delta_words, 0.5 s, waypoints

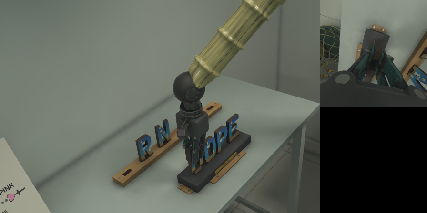R 15 741 881, 0 100 0, -73 0 68, 11. Camera 1704, -7 54 84, 99 12 0

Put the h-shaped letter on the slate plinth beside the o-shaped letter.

R down 19 tipaway 0 close 11
